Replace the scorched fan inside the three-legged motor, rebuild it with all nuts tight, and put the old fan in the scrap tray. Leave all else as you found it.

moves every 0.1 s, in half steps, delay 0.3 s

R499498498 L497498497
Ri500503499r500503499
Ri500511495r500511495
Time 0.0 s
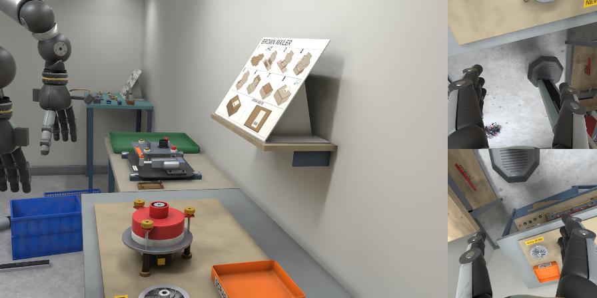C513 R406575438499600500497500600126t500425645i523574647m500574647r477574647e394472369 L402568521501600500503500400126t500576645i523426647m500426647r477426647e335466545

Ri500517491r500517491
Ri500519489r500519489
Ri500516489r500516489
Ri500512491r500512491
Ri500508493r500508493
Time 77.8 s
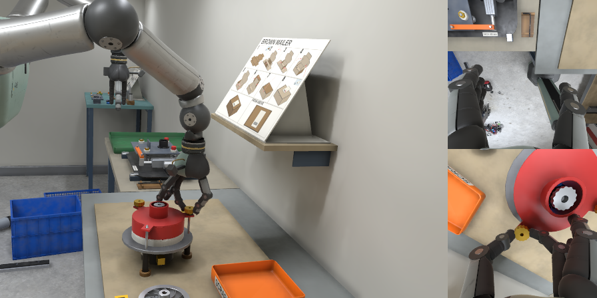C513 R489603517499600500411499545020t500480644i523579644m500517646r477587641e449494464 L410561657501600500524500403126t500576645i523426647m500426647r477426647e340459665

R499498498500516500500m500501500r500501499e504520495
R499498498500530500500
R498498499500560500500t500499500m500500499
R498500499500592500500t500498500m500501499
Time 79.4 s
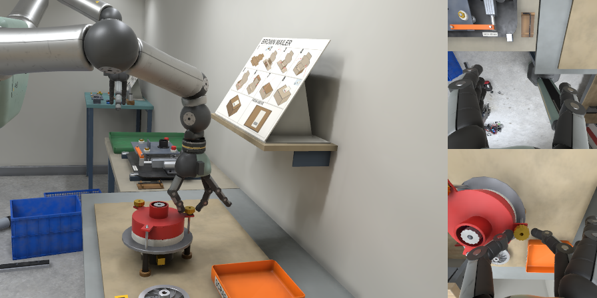C513 R490603517500600500598500522030t500475645i523601630m500523646r477599633e450506459 L410561657501600500524500403126t500576645i523426647m500426647r477426647e340459665

R498498499r500502498
Rr500503497
Rt500501500r500502498
R498498499500496500500t500505500m500496500
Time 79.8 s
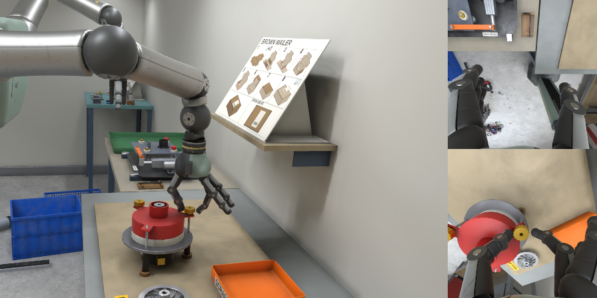C513 R490603517500600500599500485030t500475645i523602629m500523646r477600631e450507459 L410561657501600500524500403126t500576645i523426647m500426647r477426647e340459665

R498498499500492500500
R496498499500486500500t500503500m500496500r500503497
R496500499500476500500t500500499m500496500
R499500498500446500500t500502499m500499500
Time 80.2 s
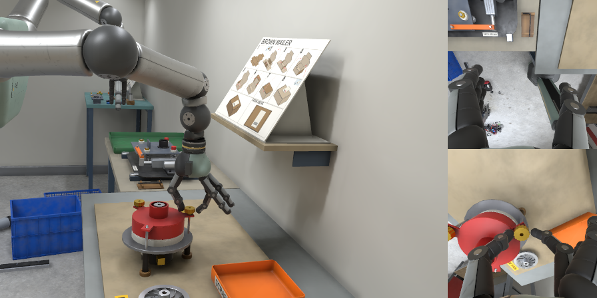C513 R490603517500600500599500488025t500477645i523602629m500520646r477599632e450507459 L410561657501600500524500403126t500576645i523426647m500426647r477426647e340459665

R498498499500410500500t500508498i500498502m500490497r500502498e501482511
R498498499500388500500t500514495i500496504m500482492r500499501
R498498499500382500500t500517494i500494505m500476490r500496503
R498498499500382500500i500494505m500478490r500494504e500476515
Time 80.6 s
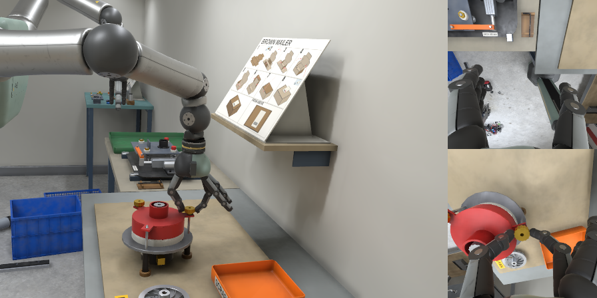C513 R489603517500600500596500529023t500479645i523602629m500519647r477599632e450505459 L410561657501600500524500403126t500576645i523426647m500426647r477426647e340459665

R498496499500384500500i500494505r500494505
R498496499500382500500i500493505r500493504
R498498499500380500500i500493505r500493504e500476516
R498496499500380500500i500494504r500493504
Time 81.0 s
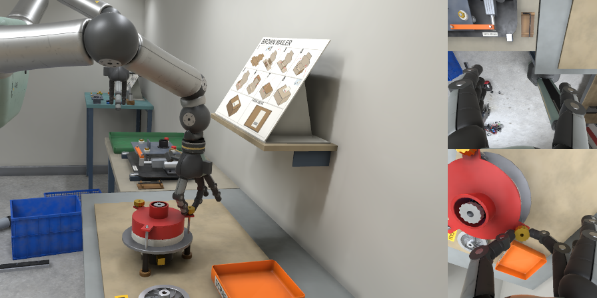C513 R489603517500600500528500596020t500480645i523595636m500518646r477592638e450500461 L410561657501600500524500403126t500576645i523426647m500426647r477426647e340459665

R498496499498380499500i500494504r500493504
R496498499498384499500i500495503r500493504
R496496499500386500500e500492508
R496496499500418500500
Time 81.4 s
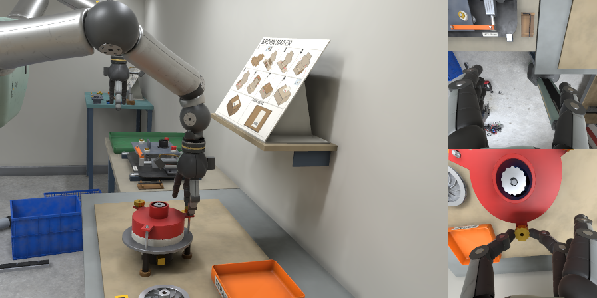C513 R489603517500600500442500582020t500480645i523587641m500518646r477583643e450495464 L410561656501600500524500403126t500576645i523426647m500426647r477426647e340459665

R498498499500462500500i500498501r500498501
hold
hold
Ri500498501m500479491
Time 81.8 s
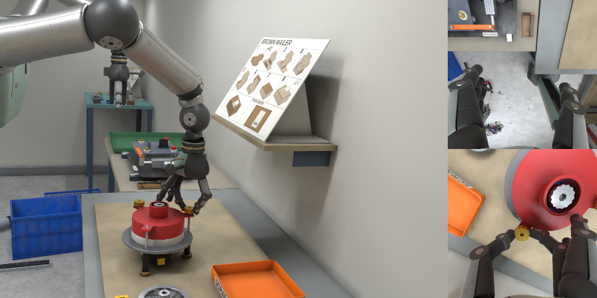C513 R489603517500600500411500545020t500480645i523584643m500518646r477580645e449493465 L410561656501600500524500403126t500576645i523426647m500426647r477426647e340459665

R498496499500504500500t500508498i500499500m500490497
R498496499501510498500t500499500i500501500m500499500e502512494
R498498499501522498500m500501500
R496498499502538501500
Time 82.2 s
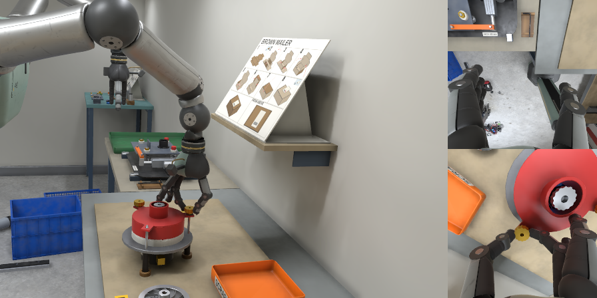C513 R489603517500600500411500546021t500479645i523582644m500518646r477579645e449493465 L410561657501600500524500403126t500576645i523426647m500426647r477426647e340459665

R498498499502570501500t500500499i500499500m500501499
R499500498500598500500t500499500i500501499m500501500
R497500497500614500500t500498500i500500499m500502500
R499498498500616500500e503520497
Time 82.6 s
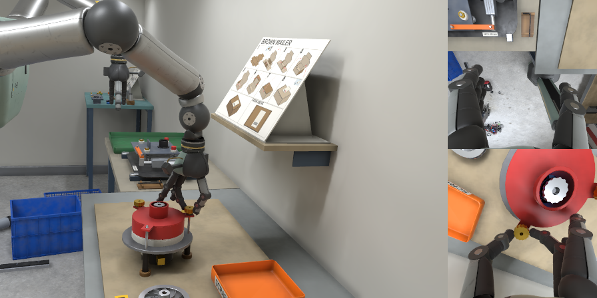C513 R489603517500600501430500571024t500477645i523584643m500519646r477579645e450497462 L410561657501600500524500403126t500576645i523426647m500426647r477426647e340459665

R499498498500616500500t500499499
R498498499500616500500i500505497m500501500r500507496e504520501
R499500498502616501500t500500499i500511493m500501500r500514492
R499500498502616499500t500500501i500513492m500501500r500517490e501514496
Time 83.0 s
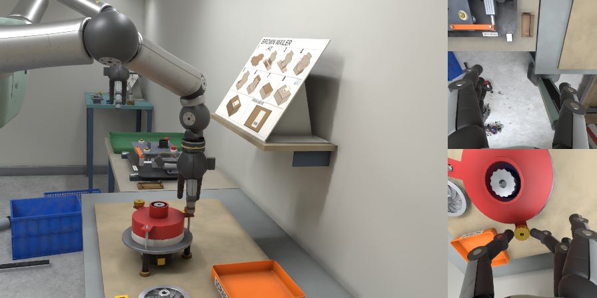C513 R489603517500600500520500598028t500476645i523584642m500521646r477579645e450502461 L410561657501600500524500403126t500576645i523426647m500426647r477426647e340459665

R499500496501618498500t500500501i500512492r500513491e501504502
R499498498500616500500i500508493m500501500r500510492e501496504
R498498499502616501500i500505496r500507494
R498498499500608500500i500504496e502514501
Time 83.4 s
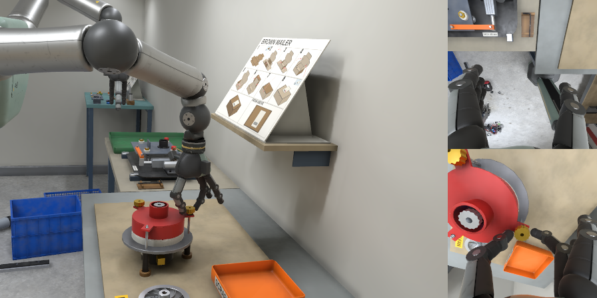C513 R490603517500600500583500556029t500475645i523597634m500522646r477595635e450504459 L410561657501600500524500403126t500576645i523426647m500426647r477426647e340459665

R497500497500570500500i500504496
R499498498i500504496
R499498498501504498500r500501499
Ri500504496
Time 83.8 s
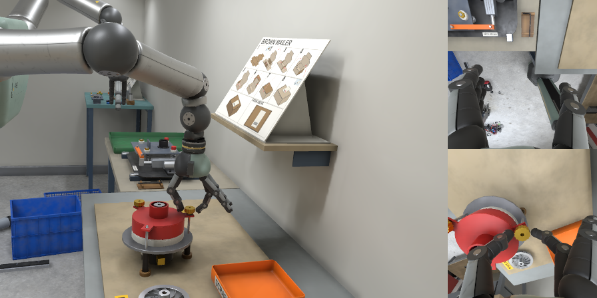C513 R489603517500600500599500487029t500475645i523599632m500523646r477602630e450506459 L410561657501600500524500403126t500576645i523426647m500426647r477426647e340459665

hold
R498498499500498500500t500502500i500503497m500499501
R498498499500496500500t500506500m500496501
R498498499500490500500m500495500
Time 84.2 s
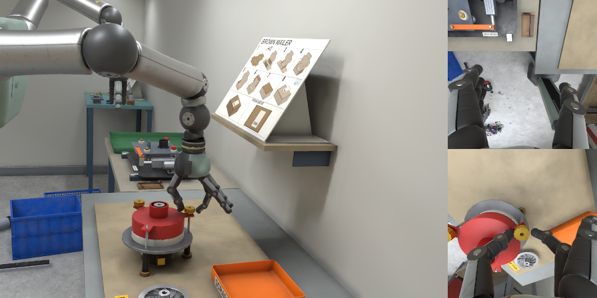C513 R489603517500600500599500485029t500475645i523599632m500523646r477602629e450506459 L410561657501600500524500403126t500576645i523426647m500426647r477426647e340459665

R499500498500482500500t500506500i500504496m500494500
R499500498500470500500t500504499m500494498r500499501
R499498498500436500500t500509496i500502499m500486494r500495504
R498498499500400500500t500515493i500498501m500478490r500494505e501478513
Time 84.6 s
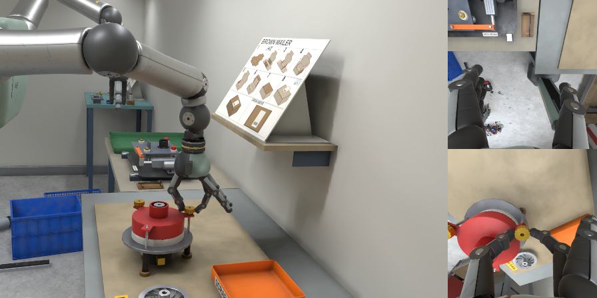C513 R489603517500600500600500493023t500479646i523598633m500519647r477603629e450506459 L410561657501600500524500403126t500576645i523426647m500426647r477426647e340459665

R498498499500384500500t500516493i500495504m500477490r500494505
R498498499500382500500t500517493i500494505m500477490r500494505
R498498499498382499500i500493505r500494505e500478515
R498498499498382499500r500493505
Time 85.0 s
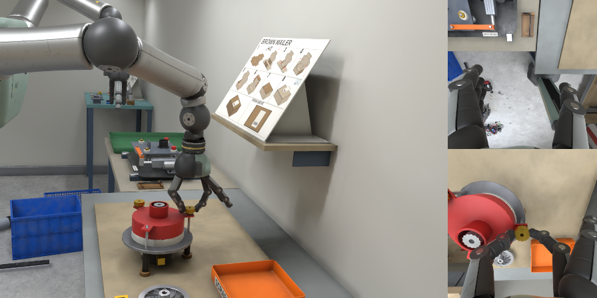C513 R489603517500600500577500564020t500480645i523596635m500517646r477597634e450502460 L410561657501600500524500403126t500576645i523426647m500426647r477426647e340459665

R498498499500382500500i500496503r500493504
R498496499500380500500i500495503r500494504e499474518
R498496499500384500500r500494504
R498498499498388499500i500498501r500494503
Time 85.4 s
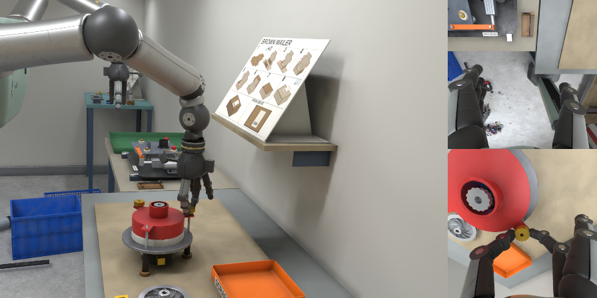C513 R489603517500600500510500599020t500480645i523590639m500517646r477589639e450498462 L410561657501600500524500403126t500576645i523426647m500426647r477426647e340459665

R498498499498388499500i500498501r500497501e501494511
R496496499500392500500e501502502
R498498499500426500500i500497501r500497501e502510499
R498498499500470500500i500497501r500495502
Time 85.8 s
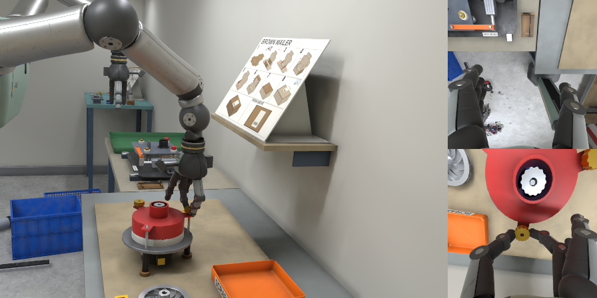C513 R489603517500600500424500565020t500480645i523585642m500517646r477582643e449493464 L410561657501600500524500403126t500576645i523426647m500426647r477426647e340459665

R496496499500494500500
Ri500496502
Rt500514495m500480492
R498498501500504500500t500506498i500499500m500492497
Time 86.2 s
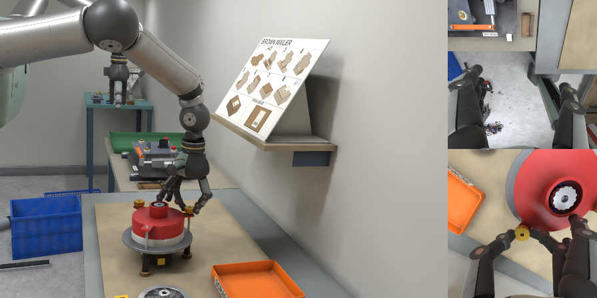C513 R489603517500600500411500545020t500480645i523582643m500517646r477579645e449494463 L410561656501600500524500403126t500576645i523426647m500426647r477426647e340459665

R498498499500508500500t500499500i500502499m500500501r500501500e504514501
R498498499500518500500m500501500e504524493
R498498499500532500500
R498500499500562500500t500500499m500501499
R498498499501594498500t500498500m500502500
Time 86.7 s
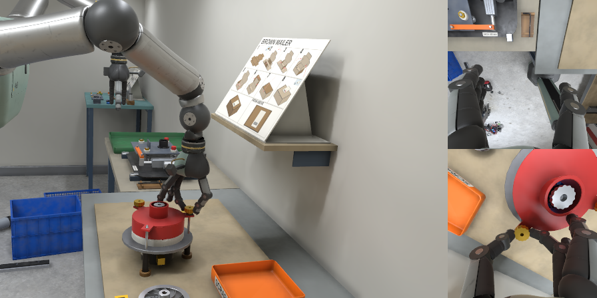C513 R489603517500600500413499549023t500478645i523581644m500519647r477579645e450497462 L410561657501600500524500403126t500576645i523426647m500426647r477426647e340459665

R497498497500614500500m500502500e503520497
R497498497500616500500t500498500
R498498499500618500500t500499500i500501499r500501499e502518499
R499500498502618501500i500509495m500501500r500509495
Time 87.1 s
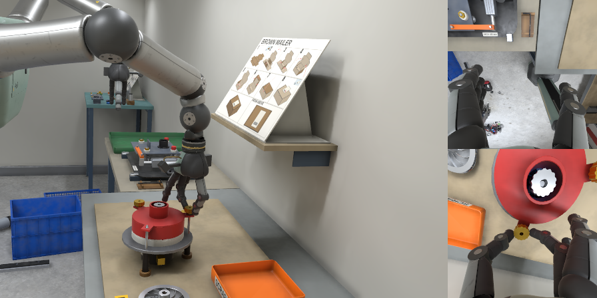C513 R489603517500600500451500587026t500476645i523582643m500520646r477579645e450501461 L410561657501600500524500403126t500576645i523426647m500426647r477426647e340459665

R501500498501618498500i500513492m500501500r500514492e501514496
R499500496500616500500i500515490m500501500r500516490e502500507
R498498499502616501500i500512491m500501500r500514490e501496504
R498498499501616498500r500510493
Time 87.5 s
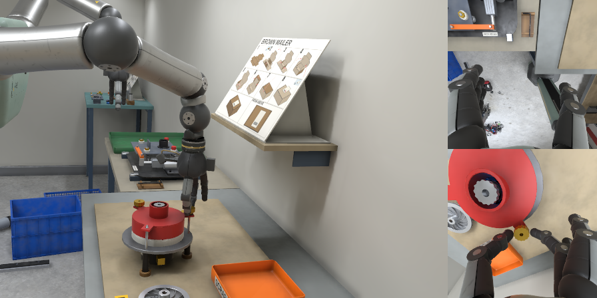C513 R489603517500600500537500593029t500475645i523587641m500522646r477584642e450505459 L410561657501600500524500403126t500576645i523426647m500426647r477426647e340459665

R499498498501618498500i500505496r500506495e501516496
R499498498502612501500
R499498496502578501500r500502498
R497500497500532500500r500503498
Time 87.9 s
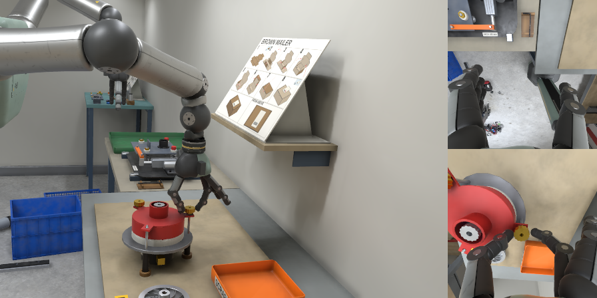C513 R489603517500600500598500520029t500475645i523601630m500523646r477601630e450506459 L410561657501600500524500403126t500576645i523426647m500426647r477426647e340459665

hold
hold
R498498499500494500500t500501500m500499500
R500498500500490500500t500505500m500496500
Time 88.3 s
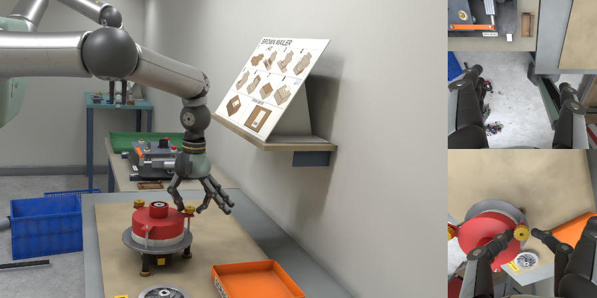C513 R489603517500600500599500485030t500475645i523603629m500523646r477601631e450508458 L410561656501600500524500403126t500576645i523426647m500426647r477426647e340459665

R501498498500482500500m500495500
R499498498500470500500t500505500m500495500
R499498498500436500500t500499500m500495500e500486506
R498498499500400500500t500506498i500499501m500492497r500499501
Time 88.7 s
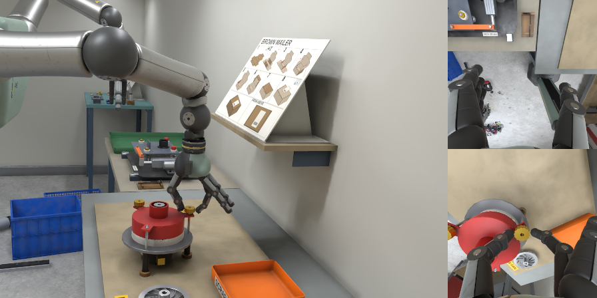C513 R490603517500600500600500493024t500477645i523603629m500520646r477602629e450508459 L410561657501600500524500403126t500576645i523426647m500426647r477426647e340459665

R498498499500386500500t500513495i500496503m500483493r500494505e501476513
R498498499500382500500t500518493i500493506m500478489
R498498499500382500500i500494505r500494505
R498498499500382500500t500517493i500494505m500478490r500494505e500478515
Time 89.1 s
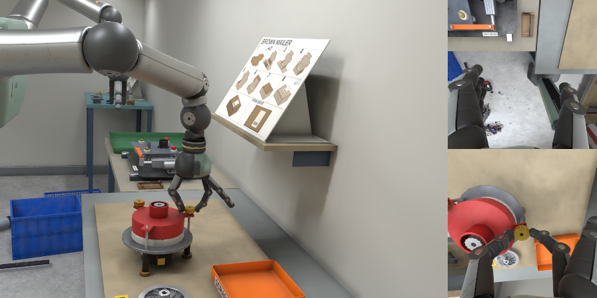C513 R490603517500600500589500545022t500478645i523602630m500517646r477602630e450504460 L410561657501600500524500403126t500576645i523426647m500426647r477426647e340459665

R498496499500382500500t500517494i500494505r500493505
R498496499500382500500i500494504r500493505
R499496498500380500500r500494504e498474516
R499496498501382498500i500496502r500494504
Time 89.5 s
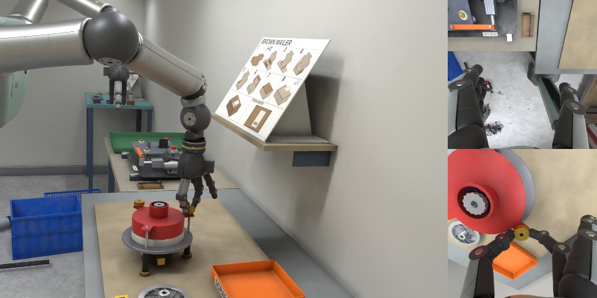C513 R489603517500600500521500598020t500479645i523595636m500517646r477595636e450499462 L410561657501600500524500403126t500576645i523426647m500426647r477426647e340459665

R499496498499384498500i500495503
R499496498498392499500i500494503e501492511
R499498498500432500500i500494503
R498498499500474500500
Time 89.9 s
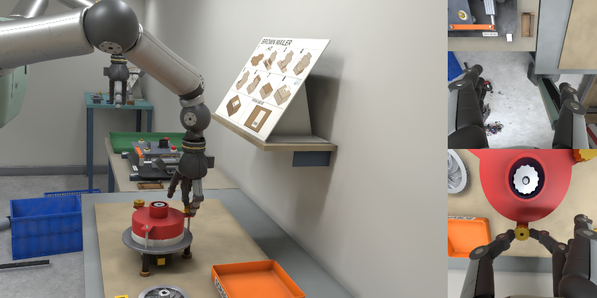C513 R489603517500600501437499577020t500480645i523588640m500517646r477587641e449493464 L410561657501600500524500403126t500576645i523426647m500426647r477426647e340459665

Ri500495502
hold
Rt500513495m500481492
R498496499500504500500t500505499i500501500m500493498
